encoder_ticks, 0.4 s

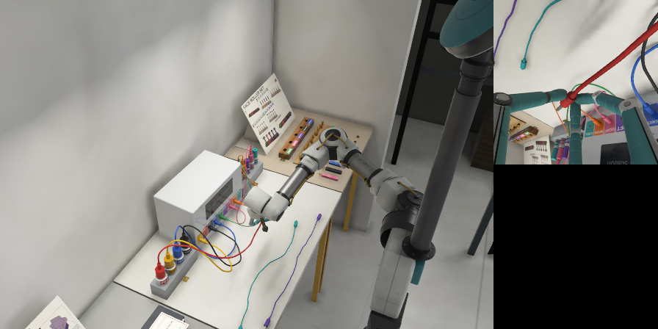R joints 97 37 -111 116 71 -101 66, 567 -242 1009, 18 -50 -85, 97 24 6, 6, tips 0 -20 198, 3 2 199, -4 2 200. Torso joints 430. Base. Camera 20 981 2341, 35 -70 -62, -90 -44 0
3154,2470,789,3364,2857,904,2797,6,0,-20,198,3,2,199,-4,2,200,430,0,0,2048

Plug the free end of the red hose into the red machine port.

3160,2436,774,3366,2774,977,2609,26,0,0,191,-26,-14,183,25,-15,184,430,0,0,2048
